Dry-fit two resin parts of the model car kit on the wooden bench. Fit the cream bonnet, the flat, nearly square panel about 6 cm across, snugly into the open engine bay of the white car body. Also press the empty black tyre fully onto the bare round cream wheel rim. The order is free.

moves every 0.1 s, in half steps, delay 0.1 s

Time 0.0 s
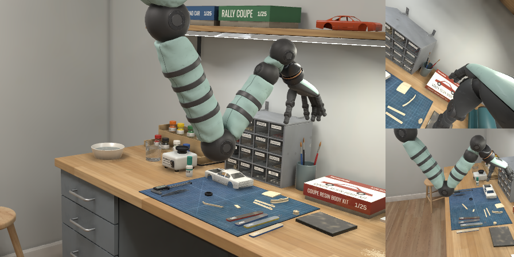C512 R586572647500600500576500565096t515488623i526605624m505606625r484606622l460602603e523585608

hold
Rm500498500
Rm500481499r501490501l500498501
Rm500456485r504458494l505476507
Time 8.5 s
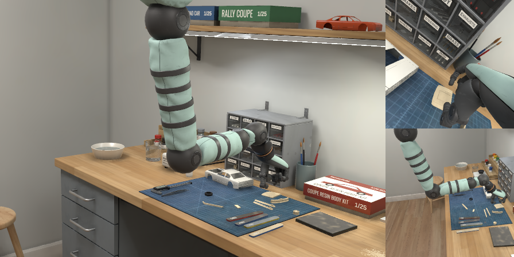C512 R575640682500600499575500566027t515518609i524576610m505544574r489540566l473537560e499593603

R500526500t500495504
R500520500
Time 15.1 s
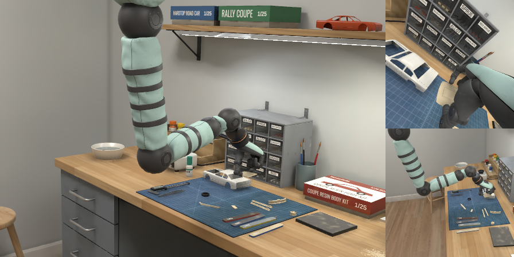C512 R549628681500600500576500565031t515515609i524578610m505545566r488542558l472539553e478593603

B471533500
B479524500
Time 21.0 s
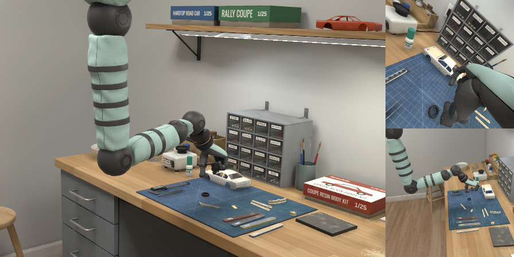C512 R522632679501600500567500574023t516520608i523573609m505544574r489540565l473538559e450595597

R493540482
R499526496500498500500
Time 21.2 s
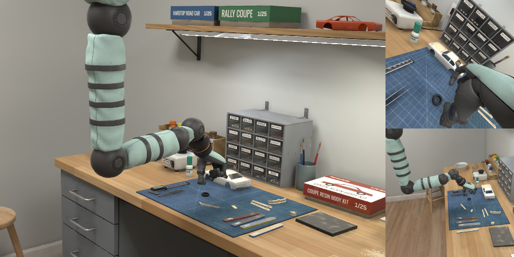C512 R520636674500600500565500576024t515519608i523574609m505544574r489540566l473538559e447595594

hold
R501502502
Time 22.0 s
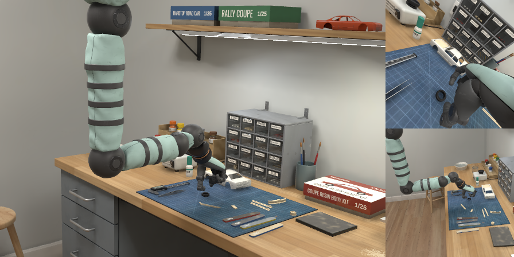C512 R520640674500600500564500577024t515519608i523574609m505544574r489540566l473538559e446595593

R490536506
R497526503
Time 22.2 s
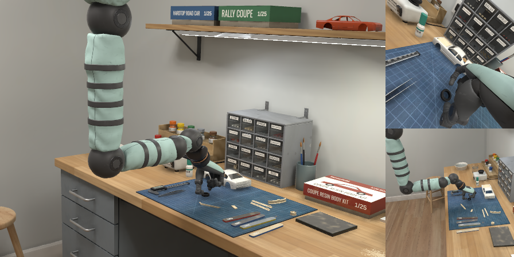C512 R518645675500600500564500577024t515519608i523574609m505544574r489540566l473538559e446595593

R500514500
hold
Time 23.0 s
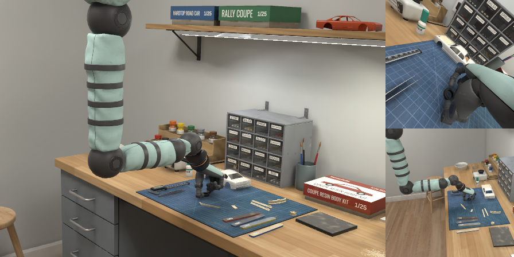C512 R518647675500600500564500577016t515525608i523568610m505544574r489540566l473538559e446595593

Rt500504500i500498500
Rt501496499i500498499m500500499
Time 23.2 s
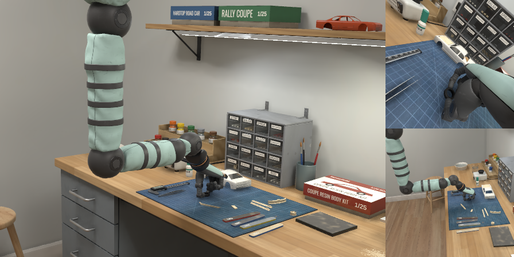C512 R518647675500600500564499577011t515528609i523565610m505544574r489540566l473538559e446595593

Rt501499498i500496497m500500497r500500497l500500498
Rt501502498i500493496
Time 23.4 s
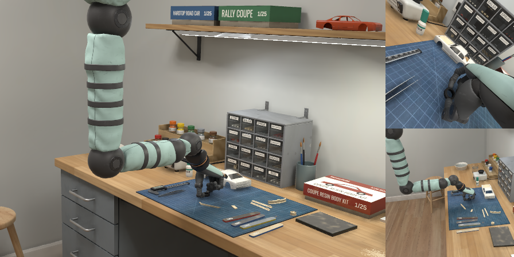C512 R518647675500600500564500577013t516526608i523565609m505544574r489540566l473538559e446595593

Rt500504499i499494498m500500497r500500497l500500497
Rt500507499i499493498m500500497r500500497
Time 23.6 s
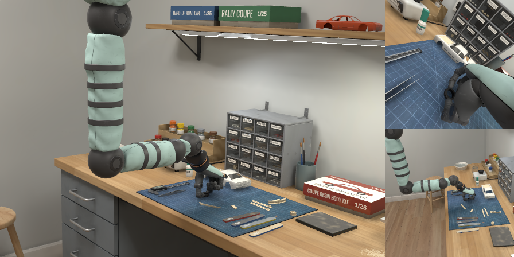C512 R518647675500600500564500577012t516526607i522564608m505544572r489540563l473538558e446595593

Ri499492498m500500497l500500498
Rm500500497r500500497l500500498
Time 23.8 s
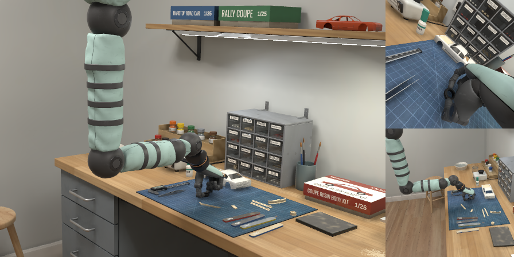C512 R518647675500600500564500577012t515527607i522563609m505544570r489540561l473538556e446595593

Rm500500497r500501497l500500498
R499496498
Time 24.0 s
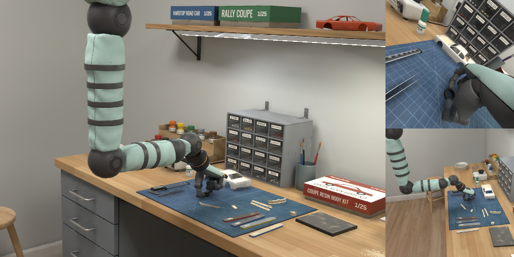C512 R518647675500600500564500577012t515527608i522563609m505544568r489540560l473538555e446595593

R503484497m500500497r500501498l500501498
R528468481500512500500
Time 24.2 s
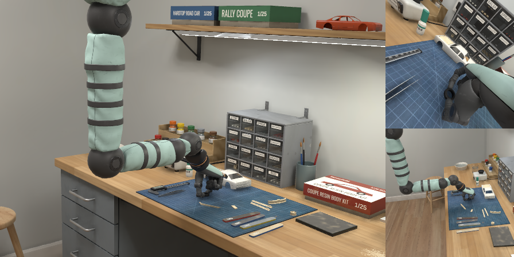C512 R518646675500600500564500577012t515527608i522563609m505544566r488541558l473538554e446595592

R558454460500526500500t502507498m500501497r500501498l500501498
R575464446500534500500
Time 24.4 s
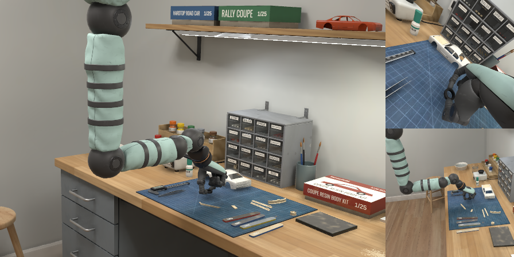C512 R522642672500600500569500573012t515527608i522563609m505544564r488541557l473539553e446595593

R581480444500538500500
R582492442500538500500r500501499l500501499
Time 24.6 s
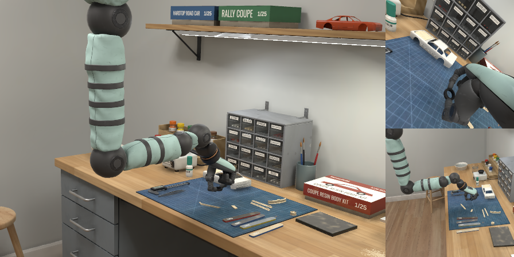C512 R531639666500600500578500563012t515527608i522563609m505545563r488542556l473539552e447595594

R585496443499538498500
R584500441499538498500
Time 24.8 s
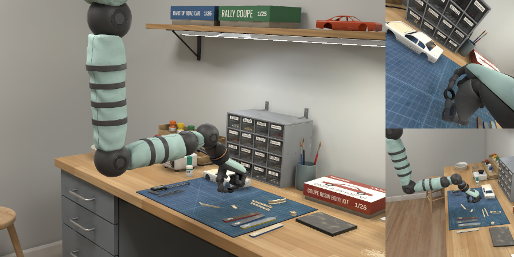C512 R540638660500600501586500551012t515527608i522563609m505545563r488543556l472539551e450595596

R584500441499538498500
R585500440497538500500
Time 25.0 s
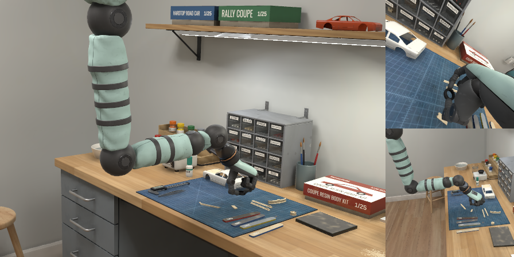C512 R549638653500600501592500538012t515527608i522563609m505545563r488543555l472540551e453594598

R585500443497538500500
R584500441499538498500
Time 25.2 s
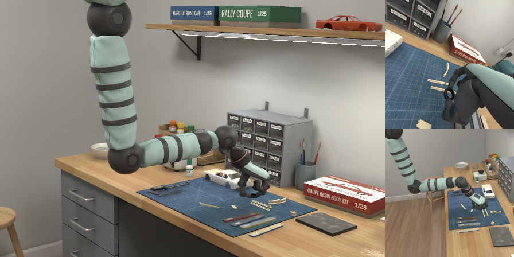C512 R558638647499600500597500524012t515527608i522563609m505545563r488543555l472540551e458594601

R583502440499538498500
R584506441499538498500
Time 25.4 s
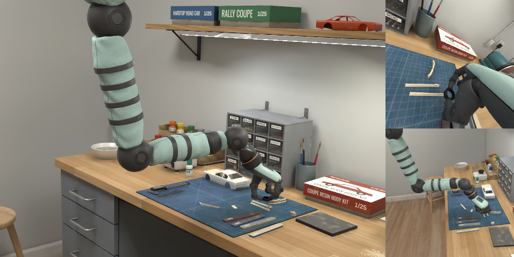C512 R567638640500600500599500510012t515527608i522563609m505545563r488543555l472540551e464593604

R582508445499536498500
R563510456499528498500
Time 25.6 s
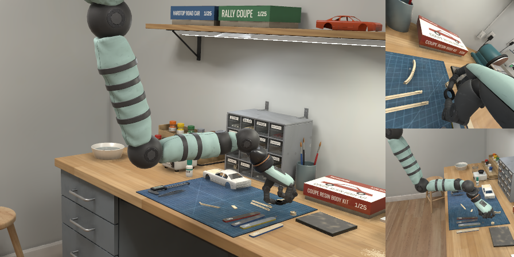C512 R576639634500600500600500496012t515527608i522563609m505545563r488543555l472540551e471591606

R542512472500520500500
R519510486
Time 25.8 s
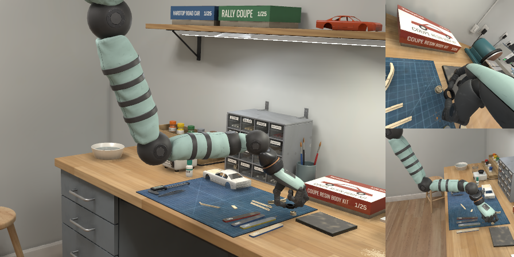C512 R582640630500600500599500486012t515527608i522563609m505545563r488543555l472540551e477589608

R507504496499504498500
hold
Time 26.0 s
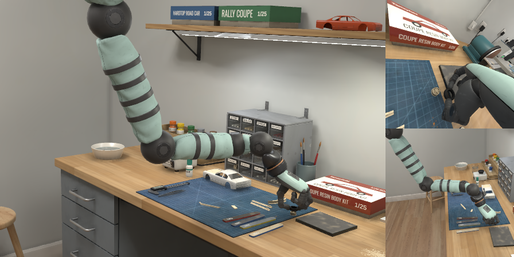C512 R584641628500600501599500484012t515527608i522563609m505545563r488543555l472540551e480588609

hold
hold
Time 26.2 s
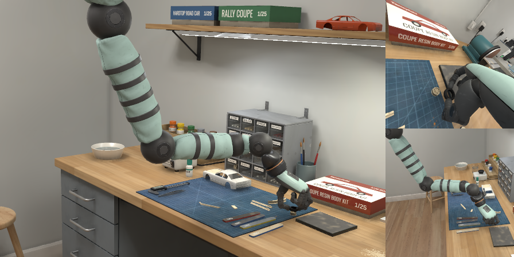C512 R584641629500600500599500483012t515527608i522563609m505545563r488543555l472540551e480588609

hold
R502504506514500498500
R503506513529500496500
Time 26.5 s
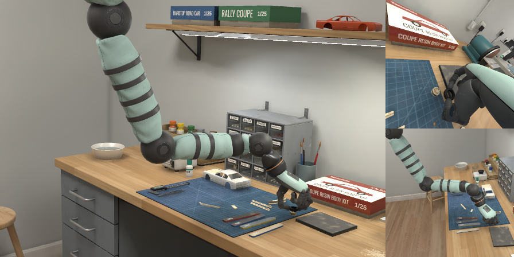C512 R584641629500600500599500483012t515527608i522563609m505545563r488543555l472540551e480588609

R502508511534500494500
R503506516536498493500
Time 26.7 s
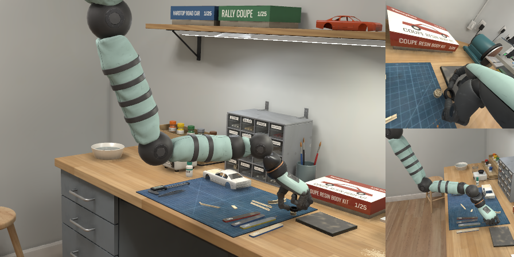C512 R585642630502599510599500483012t515527608i522563609m505545563r488543555l472540551e478589606

R500508516536498493500
R500508516534500494500
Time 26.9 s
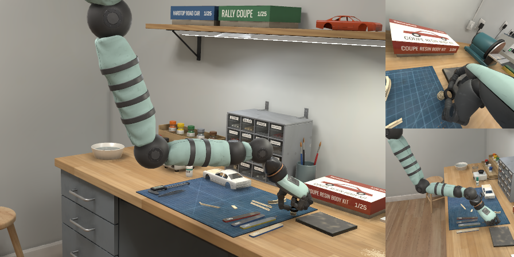C512 R585642632504597523599500483012t515527608i522563609m505545563r488543555l472540551e476590603

R499510511523500496500
R500510503
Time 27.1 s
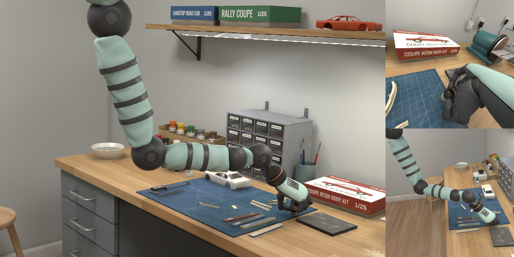C512 R585643635506594535599500483012t515527608i522563609m505545563r488543555l472540551e474591600

R498508501503500500500
R501504502
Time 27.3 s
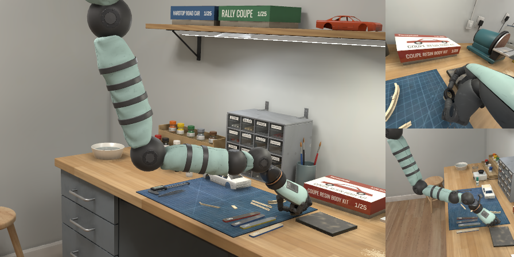C512 R585644635507592538599500483012t515527608i522563609m505545563r488543555l472540551e474591599

R501502504498500501500
R502500506493500501500
